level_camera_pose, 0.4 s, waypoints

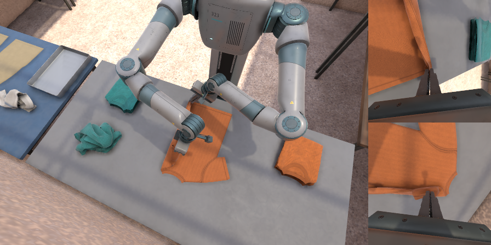R -75 875 250, -26 96 -5, -34 -14 -93, 3. L -10 935 551, -44 88 19, -80 -48 35, 4. Base. Camera 979, -5 91 40, 100 6 0
R481719313474596495466486407003 L497734388456588519420452535004 B500500500

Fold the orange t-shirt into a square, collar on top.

R489726310460592498469484406000 L499735387449583522424444533000 B501500500
